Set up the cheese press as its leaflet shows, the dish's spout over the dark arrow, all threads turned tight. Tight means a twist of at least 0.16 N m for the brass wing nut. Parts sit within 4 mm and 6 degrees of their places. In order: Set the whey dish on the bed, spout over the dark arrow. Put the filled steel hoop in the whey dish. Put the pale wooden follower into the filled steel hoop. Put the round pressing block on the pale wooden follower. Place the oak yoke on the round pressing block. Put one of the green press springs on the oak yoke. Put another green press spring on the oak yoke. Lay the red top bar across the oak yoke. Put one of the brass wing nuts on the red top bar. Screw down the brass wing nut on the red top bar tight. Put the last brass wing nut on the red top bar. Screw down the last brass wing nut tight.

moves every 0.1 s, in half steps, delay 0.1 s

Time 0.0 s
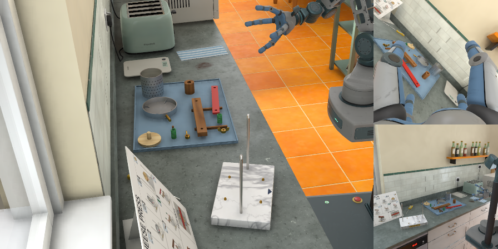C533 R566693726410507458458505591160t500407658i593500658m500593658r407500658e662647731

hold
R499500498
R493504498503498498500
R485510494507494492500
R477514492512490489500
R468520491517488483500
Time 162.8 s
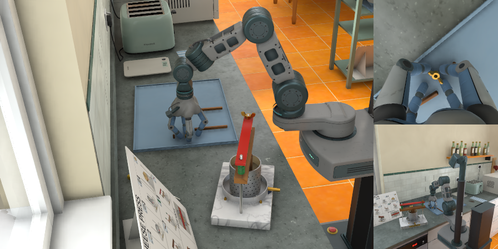C533 R487749624500600500483499599038t500472656i524500657m500529658r461500657e550646620

R511414474500488500500
R522402452500480500500
R531404427500472500500
R536410411500464497500
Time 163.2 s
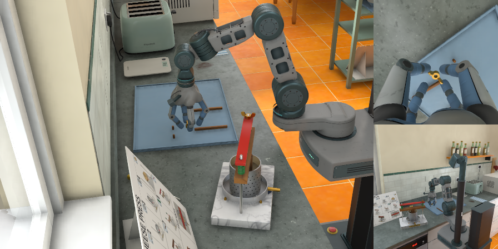C533 R490730617499600500473499596038t500472656i524500657m500529658r461500657e561642616

R539418401500460497500
R541424397499458498500
R544428395499458498500
R544432395500456497500
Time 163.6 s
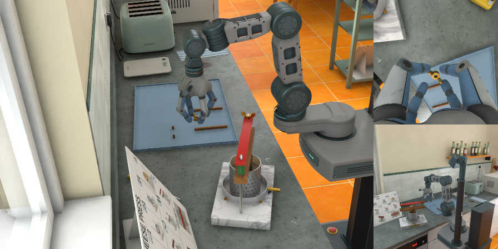C533 R498713596499600500447499585038t500472656i524500657m500529658r461500657e570641610

R545434392500456497500e515498476
R544434391500458500500e508500474
R545436392500458500500e504502465
R545438389499458498500e499502456
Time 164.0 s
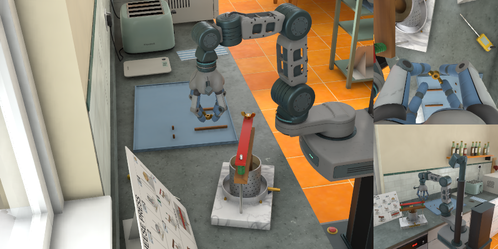C533 R507699574499600500423499564038t500472656i524500657m500529658r461500657e573641604

R545442389502462499500
R548444390500466500500
R552450389500468500500
R556454387499472498500
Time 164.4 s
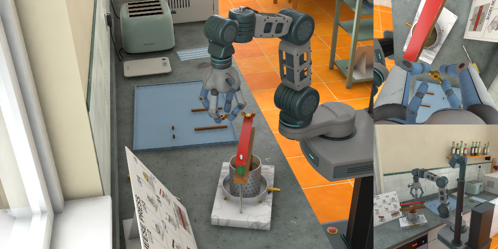C533 R517687551499600500409499541038t500472656i524500657m500529658r461500657e572641592

R554462385499476498500
R546474384500478500500
R524502388500484500500
R501528400500488500500
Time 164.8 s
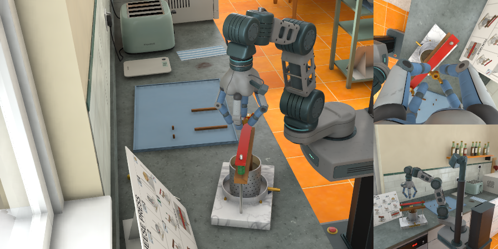C533 R528679527499600500403499524038t500472656i524500657m500529658r461500657e570645575

R482540429
R476536461
R484522485
hold
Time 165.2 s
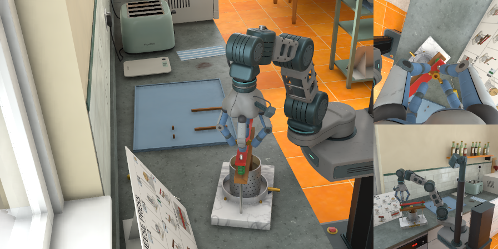C533 R526686514500600501402499521038t500472656i524500657m500529658r461500657e566648567

hold
R500500500
R500500500
R500504500498500501500
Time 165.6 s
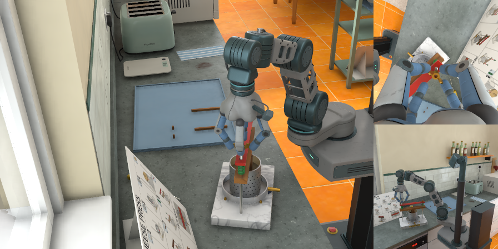C533 R525687513499600500402499521038t500472656i524500657m500529658r461500657e566649567

R500512500498500504500
R499518498498500504500
R499518498
R500518500
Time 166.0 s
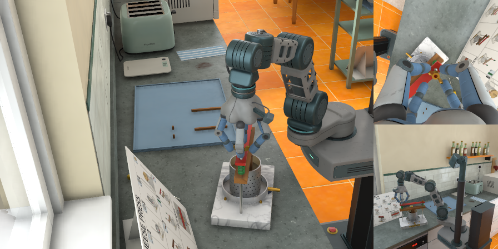C533 R525690513497600499402498521038t500472656i524500657m500529658r461500657e567647569

R501518502
R501514502
R500506500
hold
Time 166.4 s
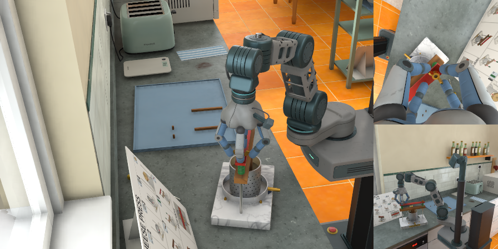C533 R525693513497600499402498521038t500472656i524500657m500529658r461500657e567647570

hold
R500500500t500500501m500500499
Rt500501500m500499500
R501498504t500498500i502500500m500502500r498500500
R503498510502500499500t500496499i505500500m500504500r495500500
R504496515500500497500t500493500i513500500m500509500r495500500
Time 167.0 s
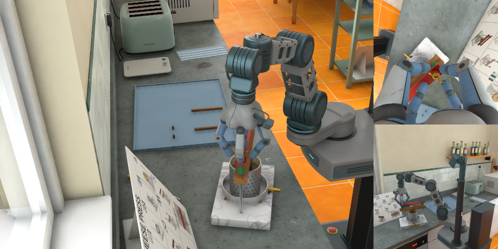C533 R525693514498600499402498521043t500469657i526500657m500531658r459500658e567647571

R503494518500500497500t500494500m500508499r499500500
R503494518500500497500t500496501m500505499r504500500
R500496517t500498501m500501500r506500500
R490498517502500499500
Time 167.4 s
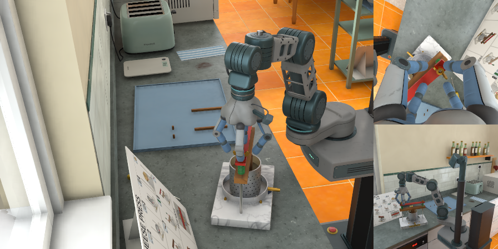C533 R525692517499600499402500521056t500463657i537500657m500538657r460500658e568646573

R479498515502502499500m500499500
R479500518
R485500524500502500500
R497498530500504500500
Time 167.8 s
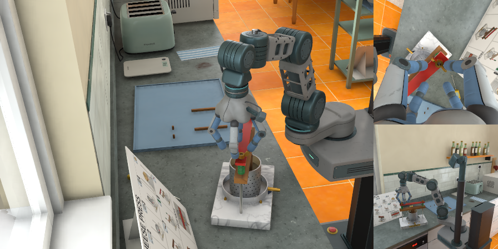C533 R522692521500600500402500522055t500463658i539500658m500537658r463500657e567646575

R504500532
R514500529i496500499
R522500523500502500500i495500499
R530498513i494500499
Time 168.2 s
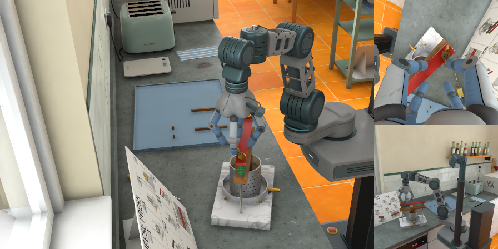C533 R524692527500600500403500524055t500463658i541500658m500537657r463500657e570643580

R532500506500502500500i494500499
R534500495i494500499
R531500485502502499500i496500499
R524500475
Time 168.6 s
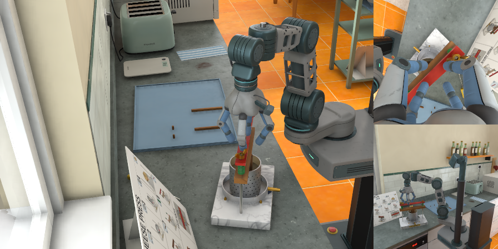C533 R530692527500600500403500526055t500463658i533500657m500537657r463500657e574642582

R515502469500502500500i501500500
R505502469500502500500i503500501
R495500469500502500500i505500501
R484502472500502500500i507500502
